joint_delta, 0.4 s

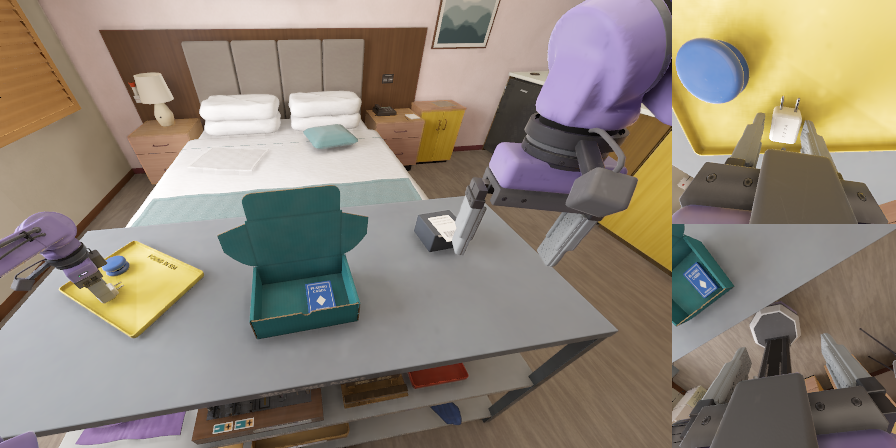R joints 154 38 63 100 96 124 -169, 396 -151 1195, 0 0 -100, 0 -100 0, 94. L joints 125 76 29 56 -42 -88 -30, 427 700 847, 0 0 -100, -47 -88 0, 49. Torso joints 695. Base. Camera 134 15 1421, 76 14 -64, 18 -98 0

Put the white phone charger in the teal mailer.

L500499500499501499500494 B500500500
